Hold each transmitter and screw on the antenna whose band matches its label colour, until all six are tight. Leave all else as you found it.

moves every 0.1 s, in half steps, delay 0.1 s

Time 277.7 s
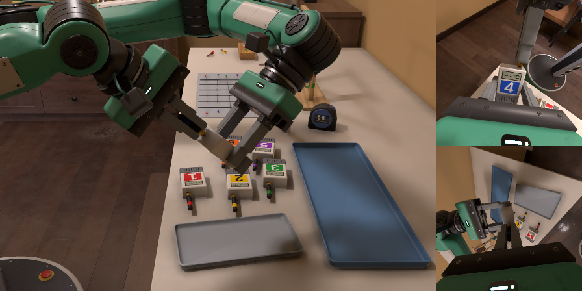C527 R494567399562571534434571474009e371552362 L501577400438571466452500588049e493542502

R496496502570580539500
R496498502570580537500
R496498502570580537500 L496498500500500500500
R496498500564572535500
R498498500553560528500
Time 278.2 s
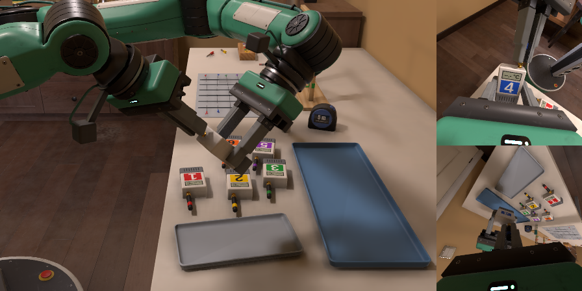C527 R493566399562571534431529567009e371552362 L501577400438571467453500588049e493542501

R498498500539544522500
R496498502525528513500
R496498502514514507500
hold
hold
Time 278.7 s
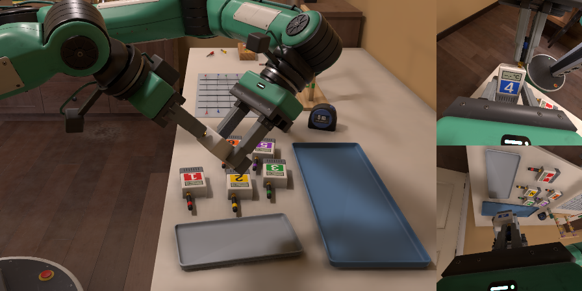C527 R494566399562571534453499588009e371551362 L501577400437570466452500588049e493542501

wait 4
R498498504
hold
hold
R496498502
R496498502500500500517
hold
hold
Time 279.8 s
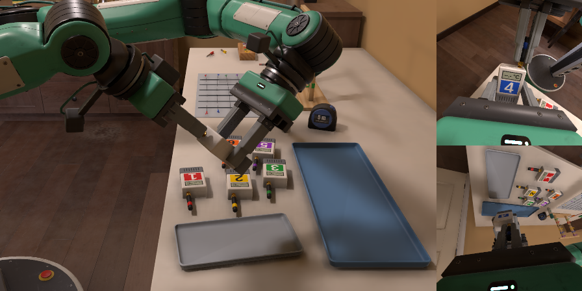C527 R494567399562571534453499588017e371551362 L501577400437570466452500588049e493542501

L498496502
L500498502
L508510506
L519526515
L538548534502496498500e502514508
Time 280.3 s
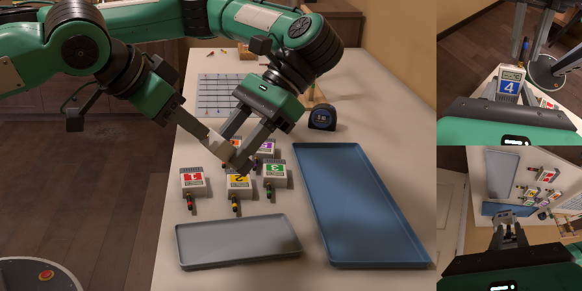C527 R494566399562571534453499588026e371551362 L503579401438570466452500588049e493543501

Re506508506 L548564552504490494500e501516526
L520554581509476484500e492512584
R496496502500500500540 L485538605517462475500
R494494504500500500540 L466522619521454471500
R494496502500500500540 L462520620525454473500
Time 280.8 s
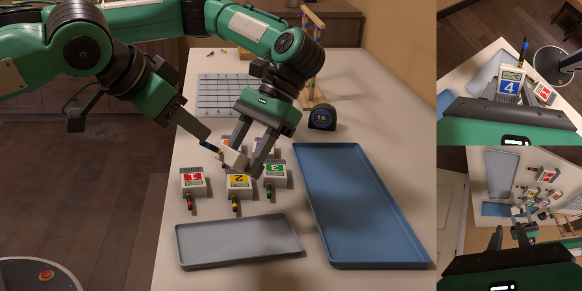C527 R494566399562571534453499588040e371552363 L508593421457581461433500575049e490547522

R496500498500500500519 L464524618529454479500
L466526619531454481500
L464524622533454484500
L462522626533454486500
R496496500 L460522626535454490500
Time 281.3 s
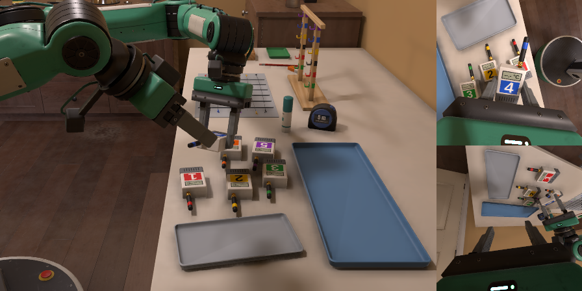C527 R494567399562571534452499588070e371552363 L498600455490596474407500538049e475557554

L460526624536454494500e445530560
L465544608532460495500e452528544
L472562585526470497500e460514536
L482566549516484501500e479502517
R498498502 L491558518e496496502
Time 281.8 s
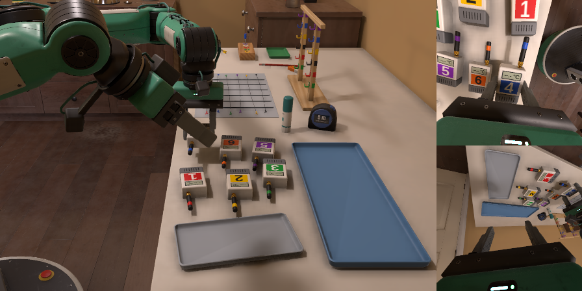C527 R494567399562571534453499588070e371552363 L489613483501600499400501502049e459565570

L498538502e502496498
L498520500500500500517e502502498
L498506500e502502498
L498500500e502498500
hold
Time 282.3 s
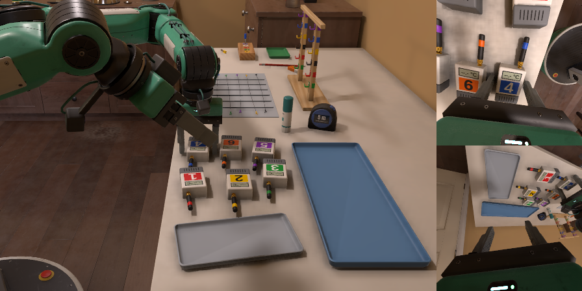C527 R494567399562571534452499588070e371552363 L489621483500600500400500501066e458565571

hold
hold
R494494500 L498482500
R492494500 L498462500
L496434500
R496496500 L496410500
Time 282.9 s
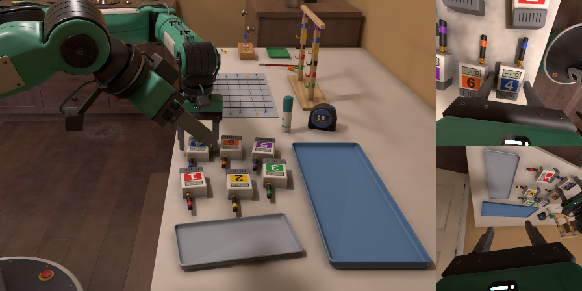C527 R493566399562571534453499588070e371552362 L489618483500600500400500502066e458565571

L498400500e515502487
L498402500e521502479
L498426500
L498454500
L498476500
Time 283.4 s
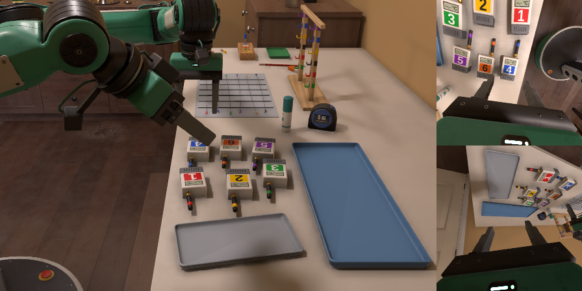C527 R493566399562571534453499588070e371552362 L489594483500600500400500502066e462565569

hold
hold
hold
hold
hold
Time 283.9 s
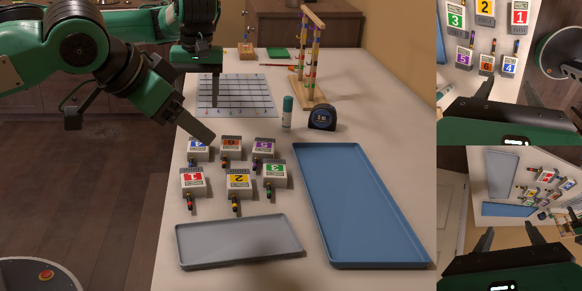C527 R493566399562571534453499588070e371552362 L489591483500600500400500502066e462564568

hold
hold
hold
hold
hold
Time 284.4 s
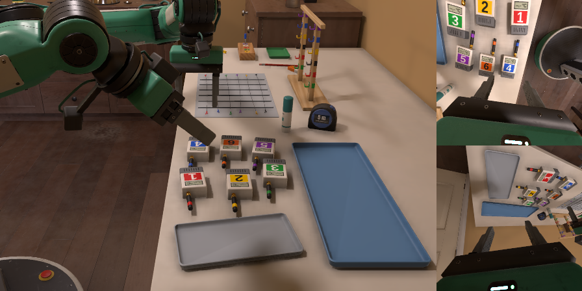C527 R493566399562571534453499588070e371552362 L489591483500600500400500502066e462564568

done
